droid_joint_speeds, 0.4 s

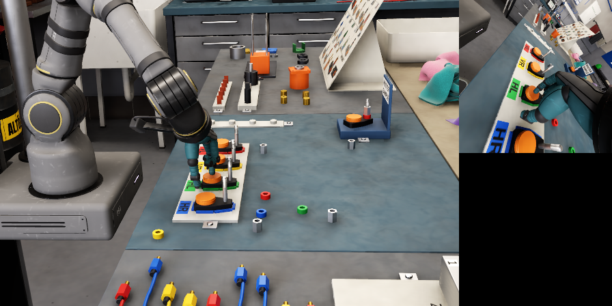R joints 0 14 -41 116 46 76 -132, 362 -109 38, 1 2 -100, 35 94 2, 28, tips 12 12 104, 12 69 105, 5 37 62. Torso joints 470. Base. Camera 504 -1091 469, -9 93 -37, 100 8 -4

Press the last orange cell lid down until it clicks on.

[-0.12, -0.21, -0.02, -0.25, 0.01, -0.14, 0.87, 0.76, 0.000, 0.001, -0.002, 0.000, 0.000, 0.000, 0.000, 0.000, 0.000, 0.001, 0.000, 0.000, 0.000]
